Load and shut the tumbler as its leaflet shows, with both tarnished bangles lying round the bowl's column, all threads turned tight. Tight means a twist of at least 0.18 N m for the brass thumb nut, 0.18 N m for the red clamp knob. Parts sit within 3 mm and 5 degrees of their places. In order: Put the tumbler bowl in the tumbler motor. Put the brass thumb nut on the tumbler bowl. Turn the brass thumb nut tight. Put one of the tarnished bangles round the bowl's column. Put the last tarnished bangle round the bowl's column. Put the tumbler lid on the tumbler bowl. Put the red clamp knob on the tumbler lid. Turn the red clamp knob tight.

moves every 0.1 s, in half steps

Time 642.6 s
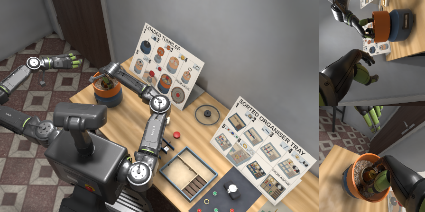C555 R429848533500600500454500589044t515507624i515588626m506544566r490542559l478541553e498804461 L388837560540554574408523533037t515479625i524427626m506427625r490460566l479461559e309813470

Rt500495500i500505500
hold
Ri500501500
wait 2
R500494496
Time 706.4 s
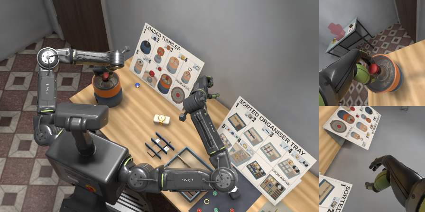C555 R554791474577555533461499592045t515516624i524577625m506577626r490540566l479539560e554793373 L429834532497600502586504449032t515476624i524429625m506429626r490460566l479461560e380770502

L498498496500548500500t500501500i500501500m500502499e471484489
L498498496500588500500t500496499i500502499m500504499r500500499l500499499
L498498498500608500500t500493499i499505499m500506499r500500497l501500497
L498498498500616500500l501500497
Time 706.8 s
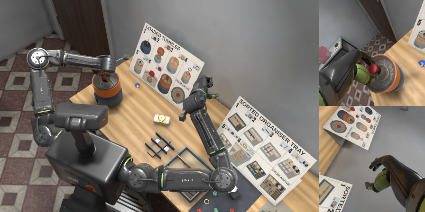C555 R554791474577555533461499592045t515516624i524577625m506577626r490540566l479539560e554793373 L428835532498600503546503411030t515475624i524429625m506430625r490460565l479461559e367769500

L498496496500616500500r500500497l501500497
L498496496502616500500r500500497l501500497
L498496496502612500500e395560479
L498496496502602500500r499500497l500500498
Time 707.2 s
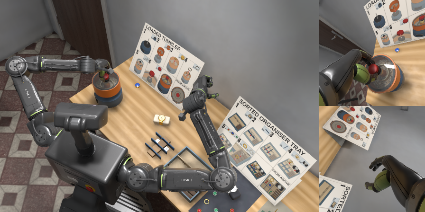C555 R553791474577555533461499592045t515516624i524577625m506577626r490540566l479539560e554793373 L428835532500600503463502407030t515475624i523430625m506430625r491460561l480461555e343780497

L498496496500590500500
L496496496500586500500r500500497l500500498
L496496498500584498500
L498498498502582498500
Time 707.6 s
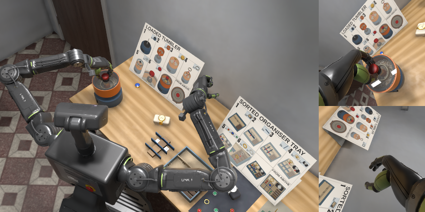C555 R554791474577555533461499592045t515516624i524577625m506577626r490540566l479539560e554793373 L428835532502600501414502448030t515474624i523429625m506430626r490460558l479461553e334790496

L498498496502584500500r500499499l500499499e509548522
L496498496500590502500e530562536
L496500498500590500500e544554540
L498500496500580500500r499499499l500499499
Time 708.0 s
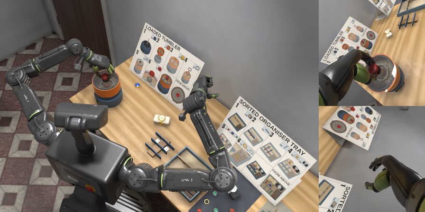C555 R554791474577555533461499592045t515516624i524577625m506577626r490540566l479539560e554793373 L428834532503600499401503510029t515474624i523429625m506430626r491459557l479460552e339801502

L498498496500560500500t501496499i500503500m500504499
L498498496500518500500t500499500i500501500m500501500r500500499l501500500
L498498496500472500500t500501500i500498500m500499500r501501501l500501501
L496498494500434500500t501502500i500496500m500496500
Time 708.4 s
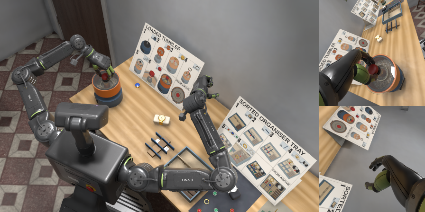C555 R554791474577555533461499592045t515516624i524577625m506577626r490540566l479539560e554793373 L428834532503600498405504530031t514475624i523430625m505430626r490459557l479459551e342802504

L498498496500414500500
L500498498502420500500i500499500m500499500e467484476
L502496500502442498500t500501500i500502500
L502496500502470498500i500502500
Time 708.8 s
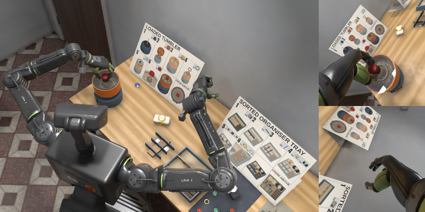C555 R554791474577555533461499592045t515516624i524577625m506577626r490540566l479539560e554793373 L428834531503600501404503472036t515477624i523427625m505426626r491460558l478460552e334800499

L500498500500490500500
hold
hold
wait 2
L500498496
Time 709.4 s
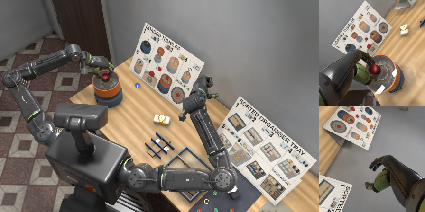C555 R554791474577555533461499592045t515516624i524577625m506577626r490540566l479539560e554793373 L428834531503600501405503468035t515477624i523428625m505426626r491460558l478460552e334800498

hold
hold
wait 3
L498498498502500498500
Lt500496500i500505500m501507499r499500508l501501508
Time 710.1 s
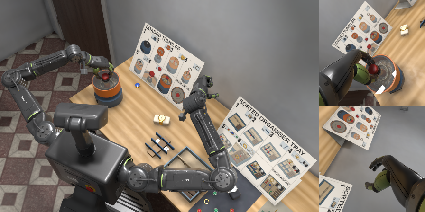C555 R554791474577555533461499592045t515516624i524577625m506577626r490540566l479539560e554793373 L428834531504600502405504468035t515477624i523428625m506426626r491460558l478460552e334800498

L498498498500500500500m501511499
Lt500496500i501500500m501501500
Li500502500m500502499
Lt501488497i499506498m499506497r500500499l500499498
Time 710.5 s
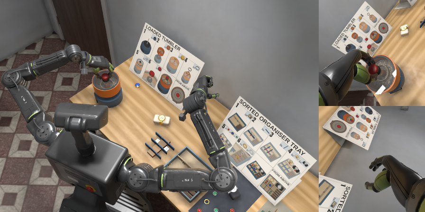C555 R554791474577555533461499592045t515516624i524577625m506577626r490540566l479539560e554793373 L428834531503600501405504468031t515475625i524430626m506428626r490460566l479461560e334800498

L498498498t502480494i498511497m499512496r500500497l500500497
L498498498500504500500t502479493i498513496m500513495l501500497
L498498500500524500500t501483495i499510498m500511496r500500497l501500497
L496498500500548500500t501487496i499508498m500509497r500500497
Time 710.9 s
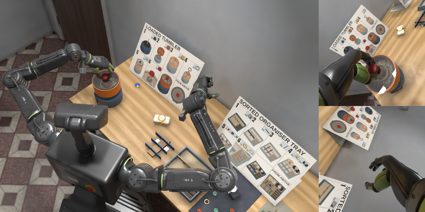C555 R554791474577555533461499592045t515516624i524577625m506577626r490540566l479539560e554793373 L428835531503600501402503480028t516473624i524431625m506430625r490460562l479461556e334800499

L496498498500566500500l500500498
L496498498502572500500t500484496i499509498m500510497r500500497l500500498e533506522
L498498498502570500500t500482495i499510498m500511497l500500498
L498498498500560500500t500484496i499509498m500510497r500499497l500499498
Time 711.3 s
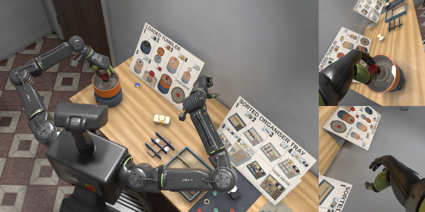C555 R554791474577555533461499592045t515516624i524577625m506577626r490540566l479539560e554792373 L428834531504600499405504530027t515473624i524432625m506430625r490460559l479461553e341802503

L498498498500536500500t500486496i499507498m500509497l500499498
hold
Lr500499499l500499499
hold
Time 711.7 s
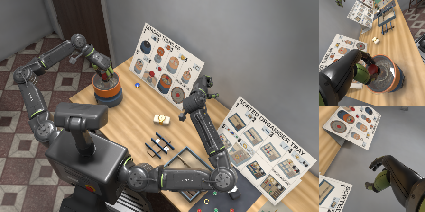C555 R554791474577555533461499592045t515516624i524577625m506577626r490540566l479539560e554793373 L428834531504600499408504540028t515474624i524432625m506430625r490458557l478459551e344803505

Lt501485496r499499499l500499499
Lt502482495i498508498m500510496r499499499
Lt502486496i499506499m500508497
L498498498500496500500t501490497i499504499m500506498
L498498498500478500500t500497500i500501500m500502500
L498498498500456500500t500501500i500499500m500499500e469490482
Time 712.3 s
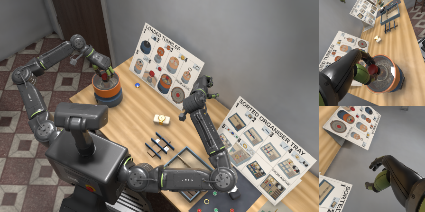C555 R554791474577555533461499592045t515516624i524577625m506577626r490540566l479539560e554793373 L428834531503600499404504529030t514475624i524431625m506429626r490458556l478458551e343803504

L498498498500430500500t500503500i500497500m500497500
L500498498500414500500
L500496498500424498500
L502496498500446496500t501496500i500504500r500502510l501503509
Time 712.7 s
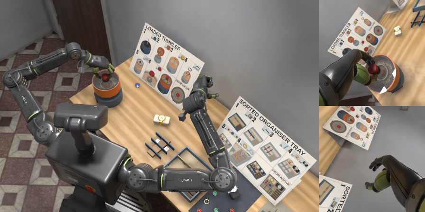C555 R554791474577555533461499592045t515516624i524577625m506577626r490540566l479539560e554793373 L428834531503600501403503476035t514477624i524428625m506426626r490458556l478459551e335800499

L500496500500472498500i500507501
L500498500500490500500i499499501
Li499502499m500502499
Lt501489497i498506497m500507498r500500498l500499498
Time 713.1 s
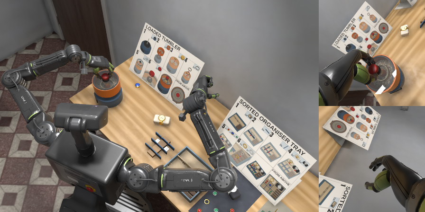C555 R554791474577555533461499592045t515516624i524577625m506577626r490540566l479539560e554793373 L428834531504600501405504468031t515475624i524430626m506427625r490460566l479461560e334800498

Lt502482495i499511497m500510497r500500497l501500497
L498498498500506500500t501486496i499508498m500507498l501499497
L498498498502526500500i499508499r500500497l501499497
L498498498502550500500r500500497
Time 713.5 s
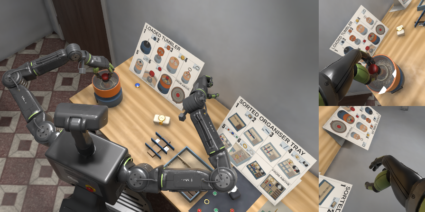C555 R554791474577555533461499592045t515516624i524577625m506577626r490540566l479539560e554793373 L428835531504600501402504480028t515473624i524430625m506429625r490460562l479460556e334801499

L498498498500566502500i499509498l500500498e527502519
L498498498500574502500r500499497l500500498
L498498498500570500500t500486496l500500498
L498500498500558500500t500486497i499508498r500499497l500499498
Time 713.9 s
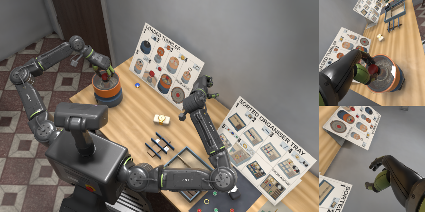C555 R554791474577555533461499592045t515516624i524577625m506577626r490540566l479539560e554793373 L428834532504600499405504531028t515473624i524431625m506429624r490459559l479460553e341802503

L498498498500534500500l500499498
Lt501485496r500499498
Lt501486496l500499499
Lt502485496r500499499
Lt501488497i499506499m500505499
Lt500497500i500502500m500501500
Lt500501500i500499500m500499500r500501500l500501500
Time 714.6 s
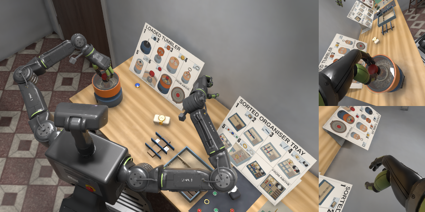C555 R554791474577555533461499592045t515516624i524577625m506577626r490540566l479539560e554793373 L428834532503600498408504540030t514474624i524431626m506428625r490458556l478458551e345802505

Lt500503500i500497500m500497500
hold
hold
L498498498500494500500t500502500m500502500r500500502l501500501
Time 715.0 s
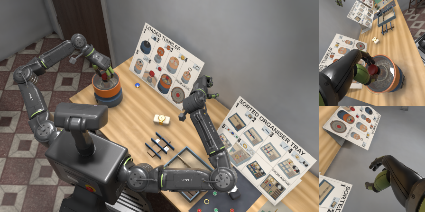C555 R554791474577555533461499592045t515516624i524577625m506577626r490540566l479539560e554793373 L428834531503600498408504539035t514477624i524428625m506426625r490459556l478459551e345802505

L498498498500474500500t501502500r500501504l501502503
L500498498502450500500i500499500m500501500l501501505e463490478
L500496498502428500500r500500506
L500496498500414498500m501501500r500499504l500500503e456478468
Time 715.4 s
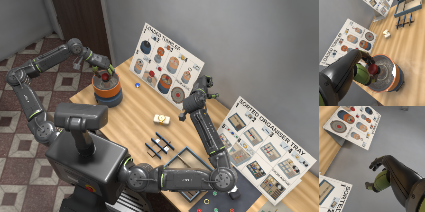C555 R554791474577555533461499592045t515516624i524577625m506577626r490540566l479539560e554793373 L428834531503600500400503499036t515478624i524427625m506427625r490460562l479461556e338801501

L502496498500412498500r500500502
L502496498500412498500r500500501l500500501
L502496498500412498500
L502496498500412498500
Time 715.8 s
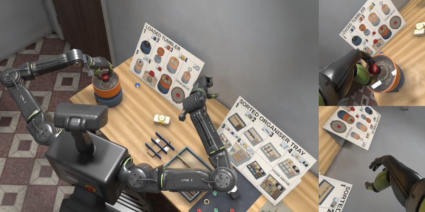C555 R554791474577555533461499592045t515516624i524577625m506577626r490540566l479539560e554793373 L428834531502600502421503438036t515478624i524427625m507427625r490459564l478461557e334796497

L504496498500410498500e533464512
L504498500498406498500m499501500e551454519
L504498500498398498500
L502500500498390500500e598446529
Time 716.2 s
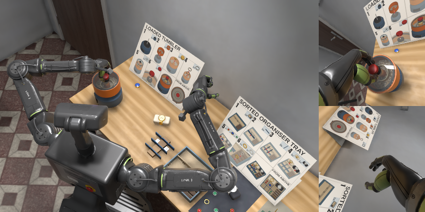C555 R554791474577555533461499592045t515516624i524577625m506577626r490540566l479539560e554793373 L429835532501600503482503402036t515478624i524427625m506427625r490459564l478461557e344788501

L502498502498384500500
L502498500498382500500e619450518
L502500500498380500500r500500501l501500501e624436499
L498500500498386502500t500496500i500505500r500500502l501500502e615432484
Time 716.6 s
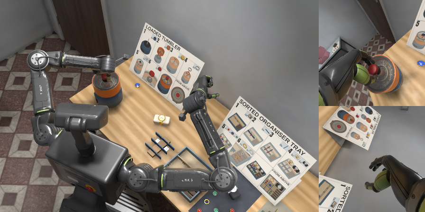C555 R554791474577555533461499592045t515516624i524577625m506577626r490540566l479539560e554793374 L429835533499600503563503422036t515478624i524427625m506428625r490459565l479461558e368776505

L498498498498406502500e589458485
L498496498500440500500i500506500e557476487
L498498498500494500500t500497501i499501500e515478487
L496498496500542500500t500501501i499502500e475482489
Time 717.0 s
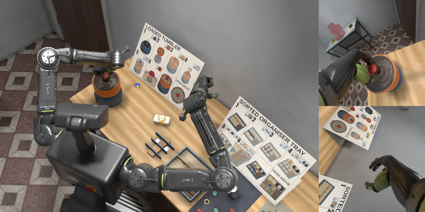C555 R554791474577555533461499592045t515516624i524577625m506577626r490540566l479539560e554793373 L429834533497600502582504442031t515475625i524430626m506427625r490459566l479461559e380769501

L496498496500582500500t501497499i499504499m500503499r500500499
L498498496500608500500t501494498i499506498m500504499r500500497l500500497
L498496496502616500500t500495498m500503499
L498496496502616500500t499495499r500500497
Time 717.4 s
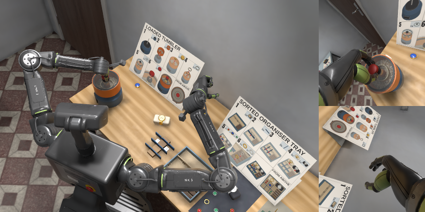C555 R554791474577555533461499592045t515516624i524577625m506577626r490540566l479539560e554793373 L429835532499600503528503404030t516475624i523431625m506429625r490459563l479461557e361771500

L498494496502616500500t499494499i500506499r500500497l500500498
L498494496502614500500t498493499l501499498
L494496496502604500500m501503499r500500497l501499498e411556477
L494496498502592500500t495494498r500500497l500499498
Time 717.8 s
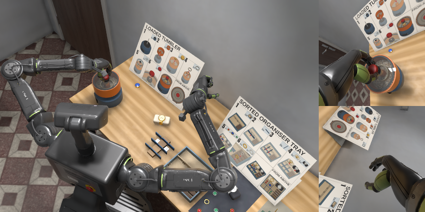C555 R554791474577555533461499592045t515516624i524577625m506577626r490540566l479539560e554793373 L429835531501600503442503418028t518473624i524431626m506428625r490459560l479460554e340783497

L494496500502586500500l500500498
L494496500500584500500r500499497l500500498
L494496502500584498500
L494498502500586498500t493496499m500504499l500499499e503554520
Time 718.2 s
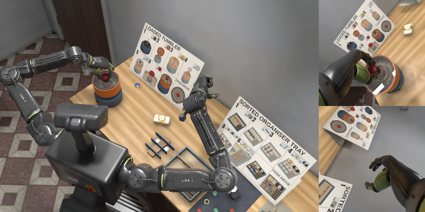C555 R554791474577555533461499592045t515516624i524577625m506577626r490540566l479539560e554793373 L429834531503600502405503468028t519473624i524433625m506428625r491459557l479459552e334791496

L494498504500588500500r499499499l500499499e522564533
L492500504498592500500e542556540
L494500502498582500500e548536536
L496500500498564500500t496495499i500503499m500503499r500499500
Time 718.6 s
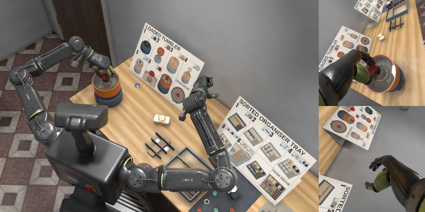C555 R554791474577555533461499592045t515516624i524577625m506577626r490540566l479539560e554793373 L428834531503600500403503523029t516474624i524432625m506429625r490458556l478459551e341802503

L498498500500522498500t500498500i500502500m500501500
L498498500500476498500t501501500i500499500m500499500r500501500
L498498500500438500500t500503500i500497500m500497500r500501500
L500498498498416500500e458486472
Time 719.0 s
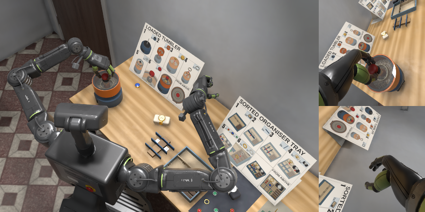C555 R554791474577555533461499592045t515516624i524577625m506577626r490540566l479539560e554793373 L428835531503600500400503504033t516476624i525429625m506426625r490458556l478459551e339802502

L502496498498422498500
L502496498500442498500
L500498498500466498500m500502500
L500498498
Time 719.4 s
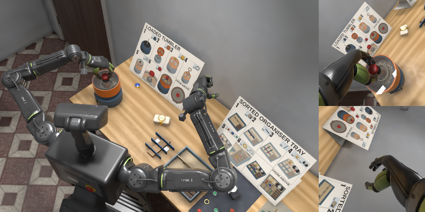C555 R554791474577555533461499592045t515516624i524577625m506577626r490540566l479539560e554793373 L428834531504600501405504468034t516477624i524429625m506427625r490458556l478459551e334800498

Lm500502500
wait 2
L498498498500500502500
L498500498
hold
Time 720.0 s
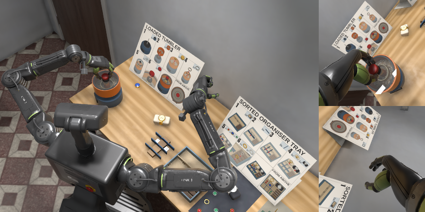C555 R554791474577555533461499592045t515516624i524577625m506577626r490540566l479539560e554793373 L428834531503600501405503468034t516477624i524429625m506428625r490458556l478459551e334800498

Lt499496500i499505500m501504500r500501510l501502509
Lm501510500
L498498498500504500500i499500500m500499500
L496498498500522500500i499503499m500501499r500500502l500500501
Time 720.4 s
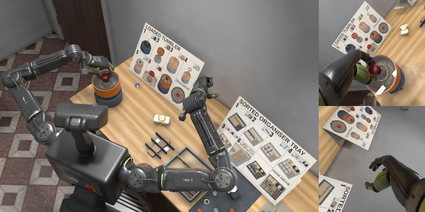C555 R554791474577555533461499592045t515516624i524577625m506577626r490540566l479539560e554793373 L428834531503600501405503469031t516476624i524430626m507430626r490460566l479461560e334800498

L496500496500546502500t500488497i499507498m499505497r500500498l500500498
L496500498500564502500t501481494i499512497m500511496r500500497
L496500498500574500500r500500497l501500497e531504520
L498498498500570500500t498482495i499512497m500511497r500500497
